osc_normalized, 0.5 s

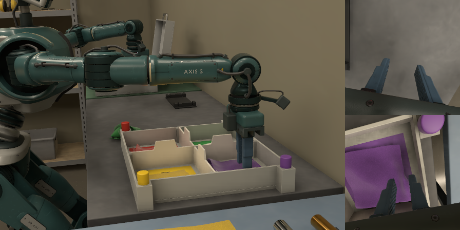R 543 -543 61, 1 1 -100, 1 -100 -1, 22. L 392 339 119, -1 0 -100, -100 -1 1, 44. Base. Camera 232 -1376 401, 17 95 -25, 98 -19 -4

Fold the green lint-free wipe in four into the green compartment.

[-0.058, 0.111, 0.414, -0.001, -0.003, 0.000, 0.46, 0.000, 0.000, 0.000, 0.000, 0.000, 0.000, 0.20, 0.000, 0.000, 0.000]
